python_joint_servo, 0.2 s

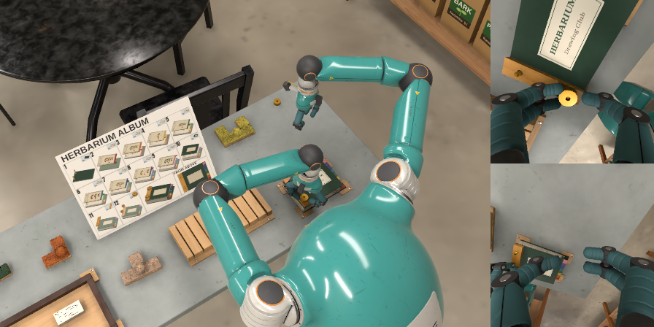R joints 90 88 -54 112 -80 96 -57, 454 -319 153, -1 -1 -100, 24 -97 0, 30, tips 0 -24 129, 12 23 130, -12 23 130. L joints 114 10 -79 99 -94 85 -55, 298 -159 45, 1 -1 -100, -98 -21 -1, 25, tips 0 21 130, 12 -20 131, -12 -22 131. Torso joints 411. Base. Camera -264 577 1620, 42 -37 -83, -69 -72 -3
right.servo_j([1.570, 1.539, -0.940, 1.954, -1.389, 1.672, -0.989])
right.gripper.move(0.030)
right.move_thumb(0.000, -0.024, 0.129)
right.move_index(0.012, 0.023, 0.130)
right.move_middle(-0.012, 0.023, 0.130)
left.servo_j([1.984, 0.172, -1.376, 1.723, -1.636, 1.491, -0.960])
left.gripper.move(0.025)
left.move_thumb(0.000, 0.021, 0.130)
left.move_index(0.012, -0.020, 0.131)
left.move_middle(-0.012, -0.022, 0.131)
torso.move(0.411)
base.move(0.000, 0.000, 0.000)

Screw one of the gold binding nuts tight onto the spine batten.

right.move_index(0.012, 0.022, 0.130)
right.move_middle(-0.012, 0.022, 0.130)
left.servo_j([1.980, 0.165, -1.369, 1.717, -1.644, 1.507, -0.485])
left.move_index(0.012, -0.019, 0.131)
left.move_middle(-0.012, -0.021, 0.132)
